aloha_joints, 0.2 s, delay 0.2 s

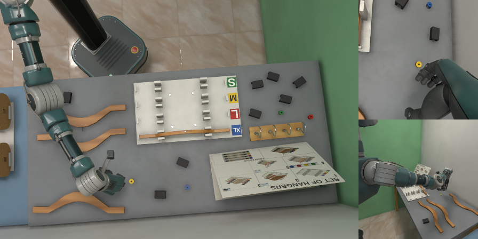R joints 64 37 -29 37 47 -89 -26, 621 -439 901, -47 -8 -88, 86 19 -48, 56, tips 15 11 124, 21 82 125, 4 82 125, -13 83 121, -28 84 109. Torso joints 710. Base. Camera 797 -224 2119, -9 10 -99, 76 65 -1
[1.112, 0.646, -0.501, 0.648, 0.818, -1.561, -0.451, 0.59, 0.015, 0.011, 0.124, 0.021, 0.082, 0.125, 0.004, 0.082, 0.125, -0.013, 0.083, 0.121, -0.028, 0.084, 0.109, 0.710, 0.000, 0.000, 0.000]

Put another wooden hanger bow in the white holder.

[0.954, 0.785, -0.431, 0.831, 0.874, -1.440, -0.181, 0.59, 0.015, 0.011, 0.124, 0.021, 0.083, 0.125, 0.004, 0.083, 0.125, -0.013, 0.084, 0.121, -0.028, 0.085, 0.109, 0.710, 0.000, 0.000, 0.000]
